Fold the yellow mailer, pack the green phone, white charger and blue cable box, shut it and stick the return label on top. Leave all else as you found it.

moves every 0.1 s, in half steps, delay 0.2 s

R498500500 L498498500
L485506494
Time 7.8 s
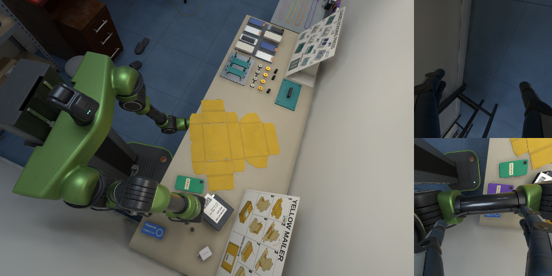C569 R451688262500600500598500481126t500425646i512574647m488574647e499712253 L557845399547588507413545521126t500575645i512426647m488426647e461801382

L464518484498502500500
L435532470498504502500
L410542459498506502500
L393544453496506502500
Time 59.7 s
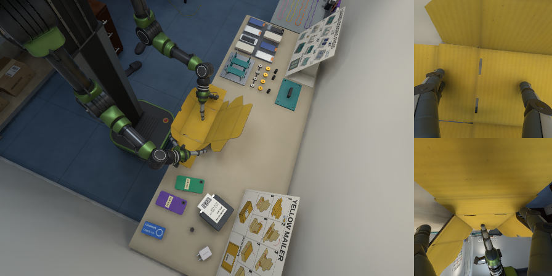C569 R495756335529568567407504536126t500405632i512571646m488603628e400697358 L521760392527596491460502408126t500575645i512426647m488425646e443697462

R507484511502500498500t500521511i500483504m500486510 Lm500521506
R509484511t500531513i500475504m500479513
R509486513m500482511 Lm500522506
R511486513t500529509i500468495m500467513
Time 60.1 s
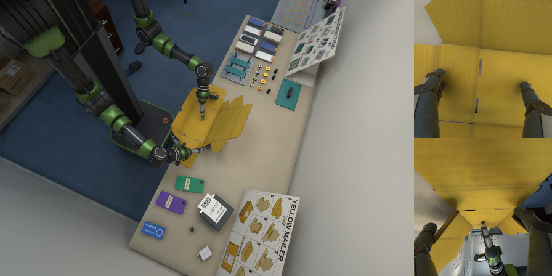C569 R496753337529567568407504536126t500416639i512559649m488595635e399697359 L521760392527596491460502408126t500576645i512426647m488425646e443697462

R512488520502500500500t500534508i500474493m500468511
R513488528504500498500t500529504m500473508
R516490536t500517499i500517502m500479503 Lm500522507
R519494545506500499500t500499497i500528504m500493500
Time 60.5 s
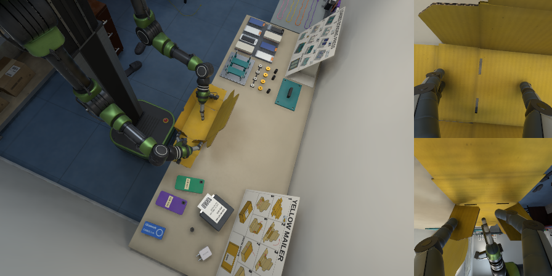C569 R498751338530567568407504537087t500444649i512529647m488568647e399697360 L521760392527596491460502408126t500576645i512426647m488425646e443697462

R522502549506500499500t500487498i500530503m500500498 Lm500523507
R522510549506500497500t500483499i500519500m500506498
R521518547t500486499i500512499m500507498
R519524545504500498500t500489499i500508499m500507499 Lt500493503m500523506
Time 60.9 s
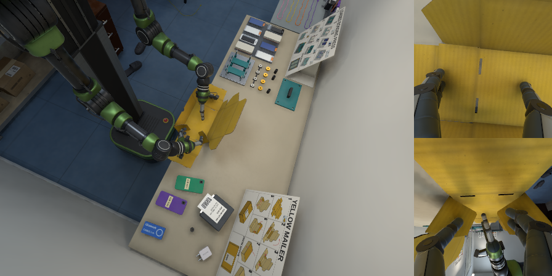C569 R501750346531564570407504537083t500452648i512551649m488553649e398697361 L521760392527596491460503408126t500576645i512426647m488425647e443697462

R516524536t500492499i500506499m500506499
R511518527502500498500t500494499i500504499m500505499
R503504506t500496499i500503499m500504499
R495492489500500500500t500497499i500503499
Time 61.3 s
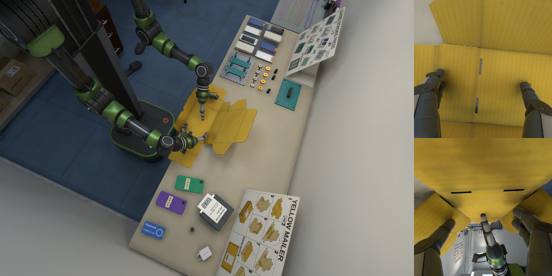C569 R504754353531562572407504537104t500439647i512560648m488560648e399697362 L521760392527596491461503408126t500576645i512426647m488426647e443697462

R489480475498500502500t500497499
R486478468i500503499 Lt500492503
R486480466496500502500m500502499 Lm500522505
R486484466
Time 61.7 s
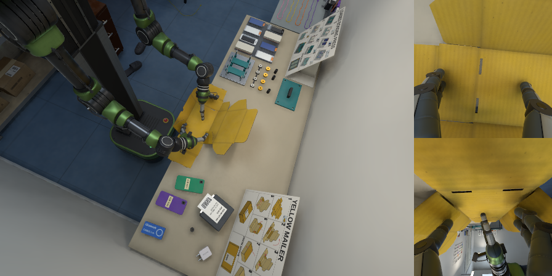C569 R503752351531563571407504537110t500436646i512563647m488563647e399697362 L521760392527596491461503408126t500576645i512426647m488426647e443697462

R488488468496500502500
R488492468t500499500 Lt500492504
R488494468496500502500m500501500 Lm500523506
R484498468496500502500 Lt500491504
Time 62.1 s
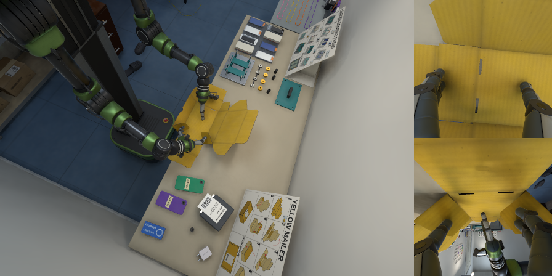C569 R501749346531564570407504537112t500435646i512564647m488564647e398697362 L521760392527596491460503408126t500576645i512426647m488426646e443697462

R481500470496500504500 Lt500491503
R481500474
R486500482498500502500t500499500i500501500m500501500
hold
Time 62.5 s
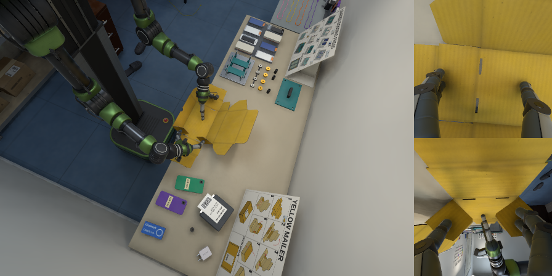C569 R498749340530566568407504537113t500435646i512564647m488565647e398697361 L521760392527596491460502408126t500576646i512426647m488426646e443697462

hold
hold
L500500500500500500500m500524506
Lt500491503
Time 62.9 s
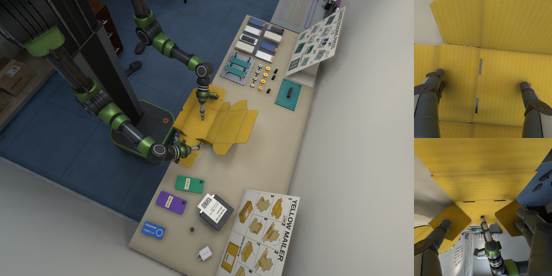C569 R496749338530567568407504537115t500434646i512565647m488566647e398697361 L521760392527596491460502408126t500576645i512426647m488426646e443697462

hold
Lm500516504
Lt500497501m500513504
Lt500499501m500511503
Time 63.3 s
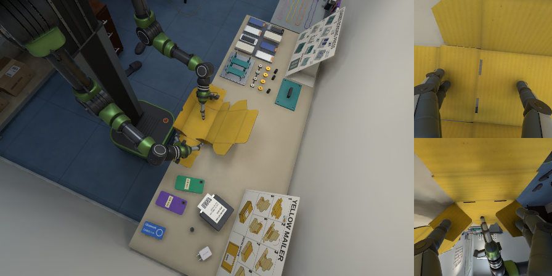C569 R497749338530567568407504537115t500433646i512565647m488566647e398697361 L522759392527596492460503408123t500570647i512426647m488434649e443697462

L496518504498500502500t500501500m500509503
R498500502 L495532505496500504500m500507502
L495536507t500502499m500505502
L495536507t500503499m500504501
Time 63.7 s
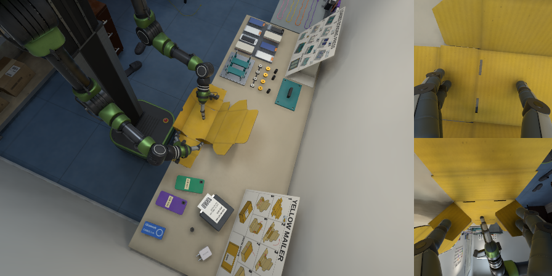C569 R496749338530567568407504537115t500433646i512565647m488566647e397697361 L522759392528596492461504408123t500570648i512426647m488434650e443697462

Lt500504499m500503501
Lt500505498m500501500
Lt500505498m500499500
Lt500505498m500499500
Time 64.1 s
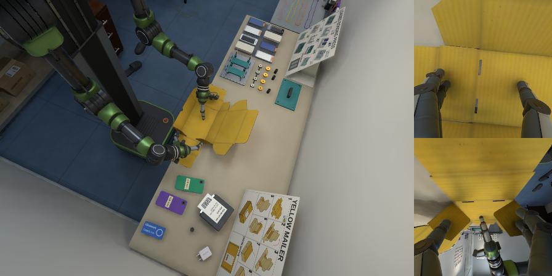C569 R496749338530567568407504537115t500433646i512565647m488566647e397697361 L521759392528596492461504408125t500571647i512426647m488433649e443697462

Lt500504498m500497500
Lt500503498m500496499
R504498504 Lm500496499
Lm500495498
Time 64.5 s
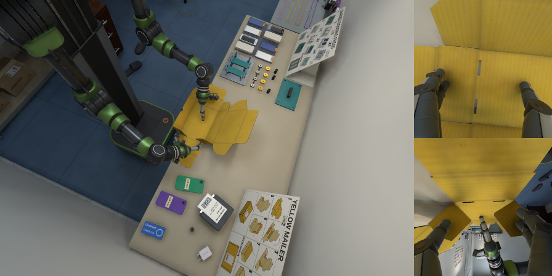C569 R496749338530567568407504537115t500433646i512565647m488566647e397697361 L521759392528596493461504408126t500575646i512426647m488432649e443697462

L495532511m500494498
hold
Lm500497499
Lt500500501
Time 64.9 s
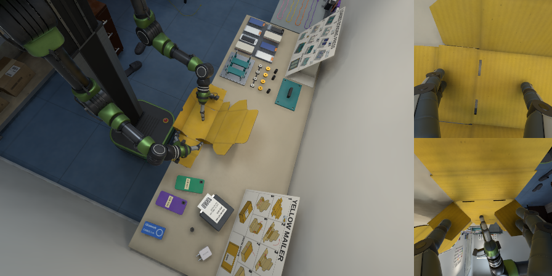C569 R496749339530567568407504537115t500433646i512565647m488566647e397697361 L522760392528596492461503408126t500577644i512426647m488426646e443697462

Rt500497500i500503500m500503500 Lt500499501
R502504500498498500500t500489498i500512498m500511498 Lt500502499i500501500
R504510498498496502500t500481493i500519493m500519493 Lt500494502i500506502m500507503
R507522495496490502500t500475486i500525487m500524487 Lt500489504i500510503m500511504
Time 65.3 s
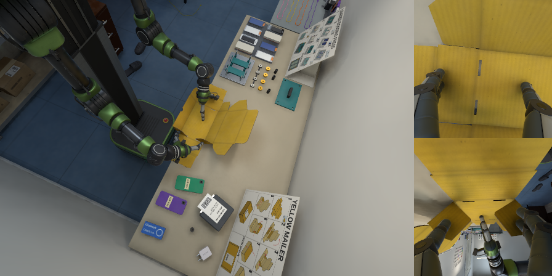C569 R496749338530567568407504537119t500432646i512567647m488568646e397697361 L522760392527596491461502408126t500577645i512426647m488424645e443697462

R507532491494486503500t500473483i500527484m500527484 Lt500486505i500510503m500513505
R509540489492482503500i500520487 Lt500486505m500514505
R511544489491480505500 Lt500490504i500501500m500511504
R511542495492482503500t500497497 Lt500493503i500496499m500509504
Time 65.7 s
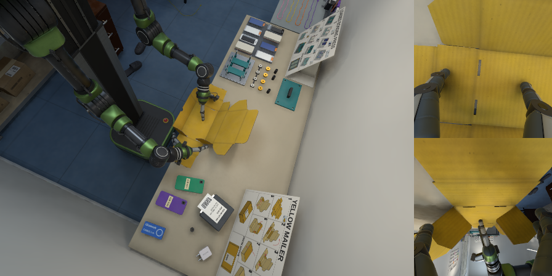C569 R497752338526568568406504532126t500408635i512591636m488591636e400697359 L522760392527596491461502408126t500576645i512434649m488423645e443697462

R510536503496486502500 Lt500495502i500494498m500507503
R509524511498492500500 Lt500497502i500494498m500506503
R508512515498496500500 Lt500498501
R510504521 Li500497499m500505502
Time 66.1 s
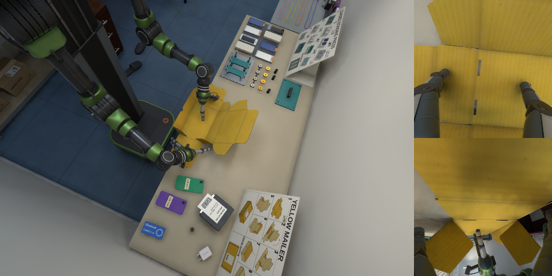C569 R498760336517572568402504521126t500397627i512602629m488602629e406695354 L521760392527596490461502408126t500576645i512432649m488423645e443697462

R511502527
R507500529 Lt500498501
R499500526 Lt500496501m500506502
R489500521 Lt500493503i500503501m500508503
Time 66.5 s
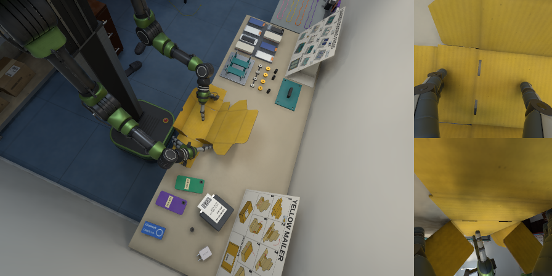C569 R500761340516572567402504520126t500397627i512602629m488602629e407695354 L522760392527596491461502408126t500576645i512429648m488423645e443697462

R482498516 Lt500492503i500504501m500509503
R482500520500506500500 Lt500490504i500505502m500510504
R489500523500512500500 Li500503501
R499498528502522500500 Lt500492503i500501500m500510504
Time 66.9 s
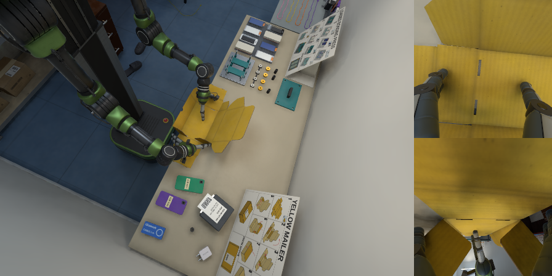C569 R498761343517572567402504521126t500397627i512602629m488602629e405696357 L522760392527596490461502408126t500576645i512431648m488423645e443697462

R503498529502526500500 Lt500494503i500499500m500509504
R505492525510522499500 Lt500495502i500497499m500508503
R506484519519514496500 Lt500496502i500497499m500507503
R507476513527508493500 Lt500495502m500507503
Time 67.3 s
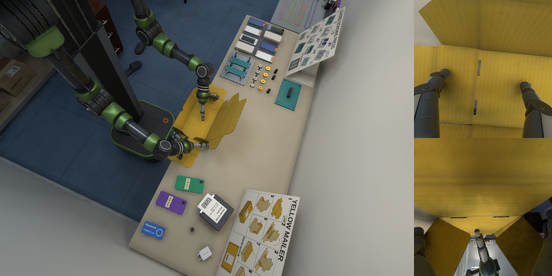C569 R497761346524572565405504531126t500397626i512602629m488602629e399697361 L521760392527596490461502408126t500575645i512433649m488423645e443697462

R507472511529504491500 Lt500494502i500501500m500508503
R507468509531504490500 Li500501500
R505468509531504490500 Lt500494502
R505472509527504491500 Lt500495502i500499500m500508503
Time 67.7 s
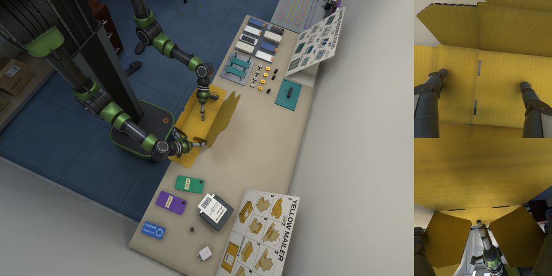C569 R498757349532560574408501539126t500397627i512602629m488603628e397697362 L521760392527596490461502408126t500576645i512431648m488423645e443697462

R505478507523502495500 Lt500496502i500498500m500507503
R504486504m500499501 Lt500497501i500497499m500506503
R502492504506500499500
R502498504m500498501 Lt500496502
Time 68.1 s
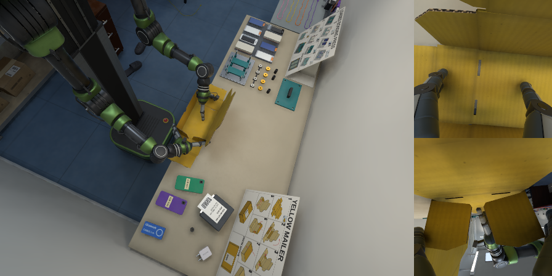C569 R499752350536546582409499541126t500397627i512602629m488603628e398697361 L522760392527596490461502408126t500576645i512430648m488423645e443697462

Lt500497502
Lm500505502
Lt500498501i500499500
Ri500492505m500499500 Lt500495502i500501501m500506503
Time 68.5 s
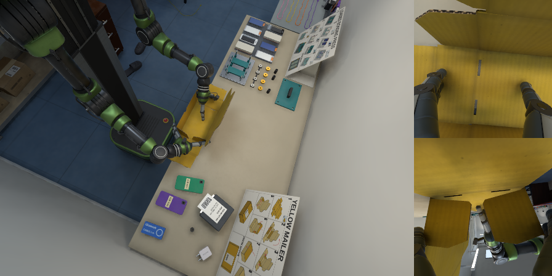C569 R499752350536544582409499541126t500397627i512602629m488601630e398697361 L522760392527596490461502408126t500576645i512429648m488423645e443697462

Ri500487509m500501500 Lt500496502
Ri500487508 Lt500495502m500507503
Ri500488507m500501499 Li500501500
Ri500491506m500500499 Lt500497501i500500499m500506502
Ri500491506 Li500499499m500505502
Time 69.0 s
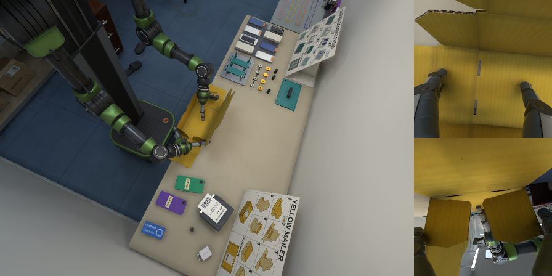C569 R499752350536544582409499541126t500397627i512591636m488602629e399697360 L521760392527596490461502408126t500576645i512429648m488423645e443697462

Rt500504503i500499500m500500501 Lm500506502
Rt500505504i500499500m500500501 Lt500495502i500501500m500507503
Rt500507505i500499500m500497502 Lt500493502i500502501m500508503
R502498502t500505504i500497502 Lt500492503i500503501m500509504
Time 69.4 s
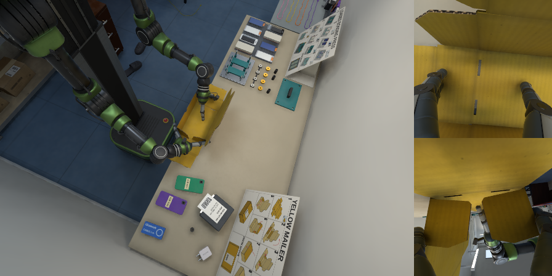C569 R499752350536544582409499541126t500397627i512585640m488600630e398697361 L522760392527596490461502408126t500576645i512429648m488423645e443697462

R500496502t500503503 Lt500491503i500503501m500510504
R500496502t500503502i500495502m500498501 Lt500494503i500501501m500508504
R500496500i500496502m500498502 Lt500496502i500498500m500507503
R500496500t500503502 Lt500497502i500497499m500506503
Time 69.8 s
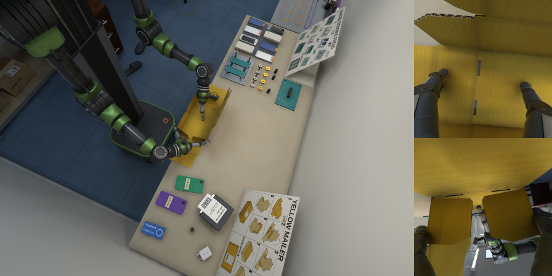C569 R499751349537544582409499541126t500401630i512585640m488597632e398697361 L521760392527596490461502408126t500575645i512432648m488423645e443697462

Rm500498502 Lt500498501i500497499
R502496500t500503502i500497502m500497501 Lt500497501
Rt500503502i500496502m500497501
Rt500504502i500495502m500497501
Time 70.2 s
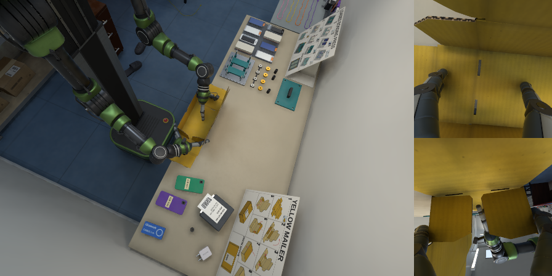C569 R498751349536544582409499541126t500403631i512583641m488595634e398697361 L522760392527596490461502408126t500576645i512430648m488423645e443697462

Rt500505503i500493503m500497502 Lt500495502i500501500m500507502
Rt500506504i500492504m500496503 Lm500506502
Rt500506504i500492504m500494503 Lt500497502
Rt500508505i500490505m500493503 Lt500497501i500499499m500505502
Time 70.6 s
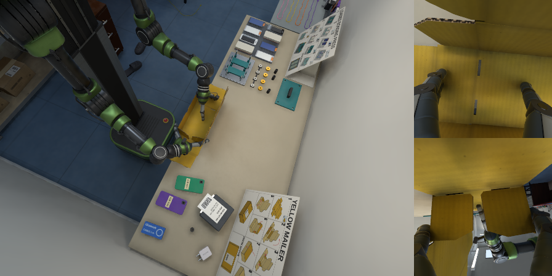C569 R499750349536544582409499541126t500406633i512581642m488592635e398697361 L522760392527596491461502408126t500576645i512429648m488423645e443697462

Rt500509505i500490505m500493503
Rt500511506i500487505m500492504 Lt500495502i500501500m500507503
Ri500489505 Lt500493503i500502501m500508504
Ri500489504m500495503 Lt500495502i500501501m500507503
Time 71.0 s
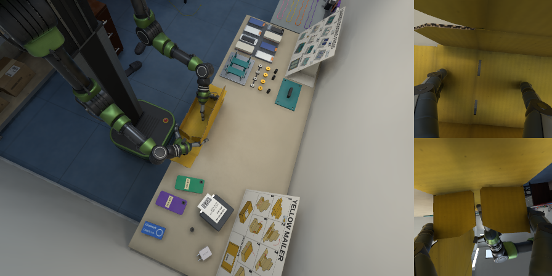C569 R498750349536544582409499541126t500412637i512575645m488584639e398697360 L522760392527596490461502408126t500576645i512429647m488423645e443697462

Rt500507504i500488505m500497502 Lt500497502i500499500m500506503
R501502506m500498501 Lt500498501
Rt500507504i500487505m500498501 Li500498499m500505502
Rt500511506i500483504m500495503 Lt500497501i500499500m500506502
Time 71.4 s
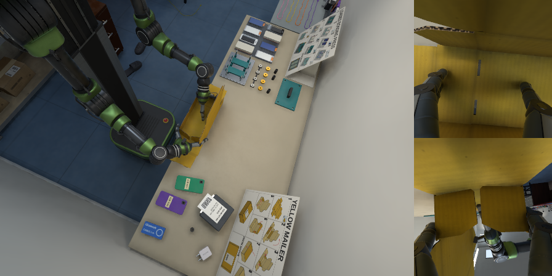C569 R498750348536544582409499541126t500414638i512575646m488578643e398697360 L521760392527596490461502408126t500576645i512430648m488423645e443697462

hold
Ri500483504m500494503 Lt500495502i500501501m500507503
Lt500492503i500504501m500509504
Rt500510505i500485504m500492503 Lt500487504i500508502m500513505
Lt500489504i500506502m500512505
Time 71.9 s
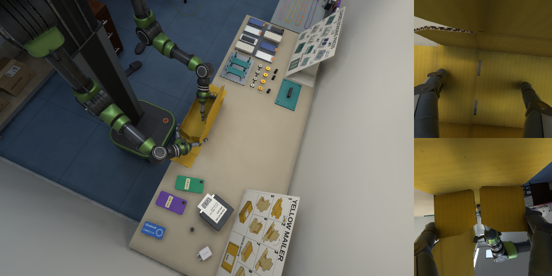C569 R498750348537544582409499541126t500414638i512573646m488577644e398697361 L522760392527596490461502408126t500576645i512429648m488423645e443697462

Lt500492503i500501500m500510504
L493520511500502504500t500494502i500498499m500509503
Rm500492503 L484500514495502505500t500502499i500489495m500502500
L474472513489500509500t500512493i500480490m500492494
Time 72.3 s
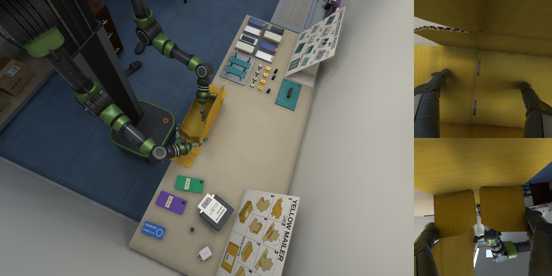C569 R498750348537544582409499541126t500413638i512573646m488575644e398697361 L521760392527596490461502408126t500575645i512435650m488422645e443697462

Ri500486504m500491504 L465430508480492512500t500517490i500478488m500487492
L464394496476480515500m500487491
L463378488473468521500m500492494
L466386480473458525500m500497497
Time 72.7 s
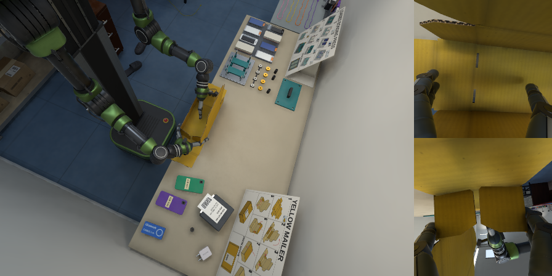C569 R499750349536544582409499541126t500413638i512573646m488575645e398697361 L518753393522596484462493408126t500586638i512415640m488415640e440698465

L469406474474450529500t500501499
L469432470476446531500
L469454470478444536500
L472468468480444536500
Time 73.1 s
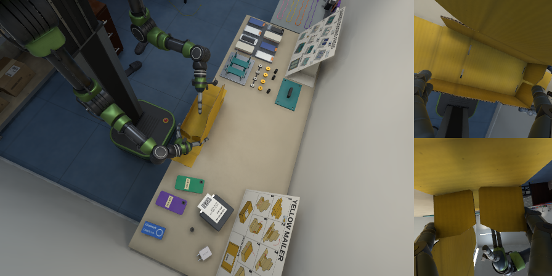C569 R499750349536544582409499541126t500413638i512572646m488574645e398697361 L512736390515596475485477404126t500591635i512410636m488410636e435698468

Rt500511506i500488503 L475476469480444536500
L482482468482448532500
L492486469485456526500
L508488469487466521500
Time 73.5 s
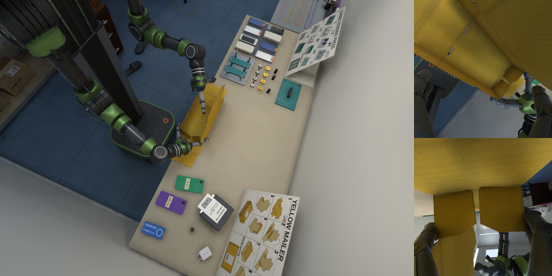C569 R499750349536544582409499541126t500413638i512572646m488574645e398697361 L507729383503594465528466410126t500591635i512410636m488410635e432698469

L528492471490476513500
L543498473495486507500
L556500472
L555502474
